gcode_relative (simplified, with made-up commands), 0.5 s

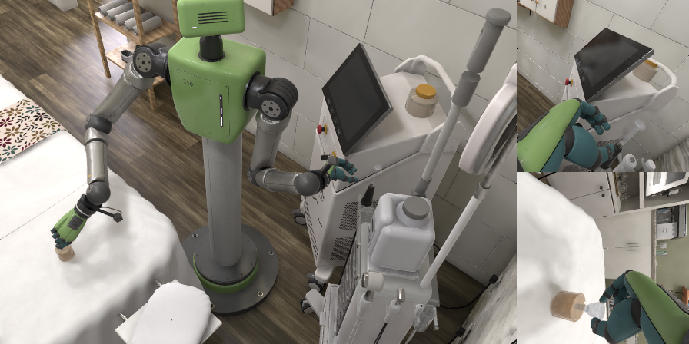R 568 -310 821, 14 -65 -75, 98 21 1, 15, tips 15 26 124, 15 67 125, 6 45 63, -10 43 56, -22 42 51. L 35 504 1014, -42 77 -48, 87 49 2, 22, tips 15 -28 125, 23 -65 125, 6 -65 126, -10 -40 66, -21 -39 59. Camera 1103 603 2124, -63 -26 -74, -41 91 4

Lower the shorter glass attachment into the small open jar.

T1 G91 G1 X-0.3 Y0.6 Z-24.7 A0.0 B0.0 C0.0 S0.0
T2 G91 G1 X0.0 Y0.0 Z0.0 A0.0 B0.0 C0.0 S22.2
